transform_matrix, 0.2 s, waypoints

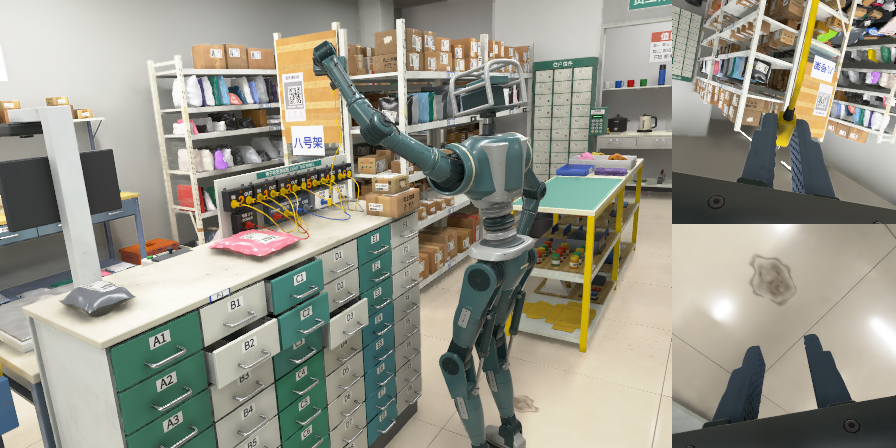R 93 -379 584, -1 -1 -100, 44 90 -1, 34. L 442 361 1601, 58 -75 -32, 79 61 0, 13. Base. Camera -894 1686 1515, 70 -67 -24, -70 -71 -6
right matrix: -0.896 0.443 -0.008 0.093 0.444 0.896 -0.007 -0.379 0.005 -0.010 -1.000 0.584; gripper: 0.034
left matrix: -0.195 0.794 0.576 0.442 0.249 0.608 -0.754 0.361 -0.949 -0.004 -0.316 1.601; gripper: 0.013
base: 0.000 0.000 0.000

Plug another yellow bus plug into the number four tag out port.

left gripper: 0.000
